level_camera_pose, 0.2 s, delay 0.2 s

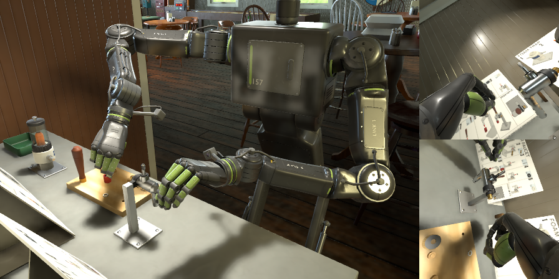R -271 444 750, -33 94 -3, 8 0 -100, 0, tips 17 39 106, 19 52 107, 6 43 69, -10 41 61, -21 40 55. L -103 393 561, -68 51 -53, 40 86 31, 0, tips 15 -41 124, 21 -51 125, 4 -50 125, -12 -51 122, -28 -53 109. Base. Camera 1393, -1 42 91, 100 2 0
R432611437467594497508500400000t500500500i500500500m500500500r500500500l500500500 L474598390432551447540586531000t500500500i500500500m500500500r500500500l500500500 B500500500

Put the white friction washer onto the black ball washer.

R427613442483598502475498403013t500488502i498514501m500501504r500500503l501498503 Lt501497499i500503499
